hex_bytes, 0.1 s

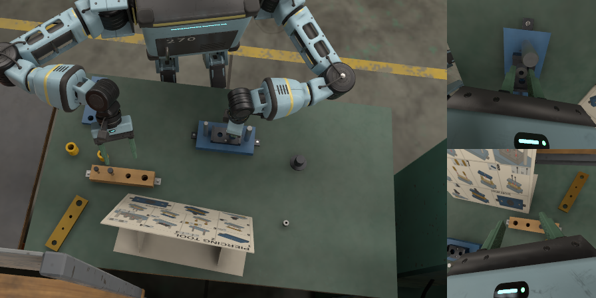R -235 1280 437, 14 81 -56, -97 0 -24, 71. L 116 1406 584, 0 100 0, -23 0 -97, 24. Base. Camera 2349, 5 94 34, 100 -5 0

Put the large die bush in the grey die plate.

8008008008008008005AD7F481681F800800800FFF800800800
